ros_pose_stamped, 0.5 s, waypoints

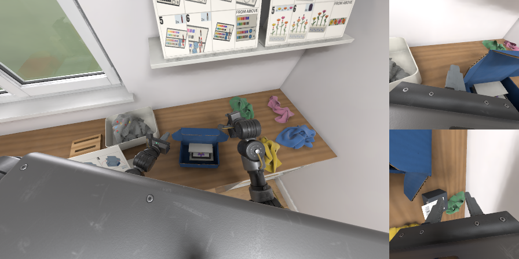R 560 -82 241, 68 23 -70, 56 45 70, 49. L 442 240 170, 92 -13 -37, -14 -99 -1, 0. Base. Head 12 58. Camera 117 13 807, 52 11 -85, 21 -98 0
right_pose: {position: {x: 0.5598, y: -0.0820, z: 0.2408}, orientation: {x: 0.441, y: 0.809, z: 0.287, w: 0.262}}
right_gripper: {position: 0.0494}
left_pose: {position: {x: 0.4419, y: 0.2399, z: 0.1703}, orientation: {x: 0.827, y: -0.060, z: 0.558, w: 0.037}}
left_gripper: {position: 0.0000}
base: {forward: 0.0000, left: 0.0000, turn_left: 0.000}
head: {pan: 0.209, tilt: 1.012}

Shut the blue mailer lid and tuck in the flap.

right_pose: {position: {x: 0.5440, y: -0.1002, z: 0.1947}, orientation: {x: 0.430, y: 0.832, z: 0.265, w: 0.229}}
right_gripper: {position: 0.0938}
left_pose: {position: {x: 0.4420, y: 0.2405, z: 0.1700}, orientation: {x: 0.827, y: -0.060, z: 0.558, w: 0.037}}
base: {forward: 0.0000, left: 0.0001, turn_left: 0.000}
head: {pan: 0.211, tilt: 1.009}
